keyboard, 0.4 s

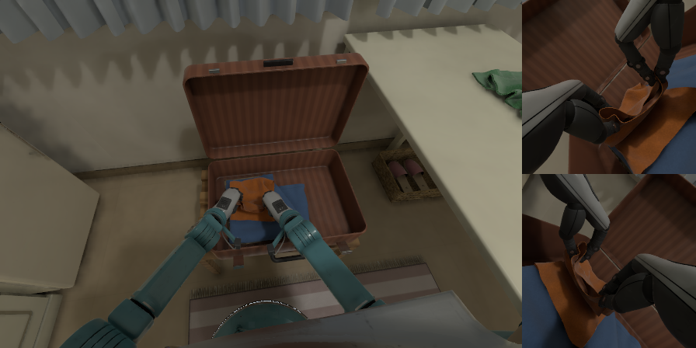R 21 689 304, -17 92 35, -40 -39 83, 0, tips 13 42 125, 21 50 126, 5 52 125. L -82 693 319, 12 92 37, -28 39 -88, 0, tips 16 -42 123, 22 -55 125, 5 -53 124. Base. Head -10 58. Camera 1194, 0 85 53, 100 0 0

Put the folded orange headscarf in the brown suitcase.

R> f23 s8 k1 L> a1 f19 s8 k1
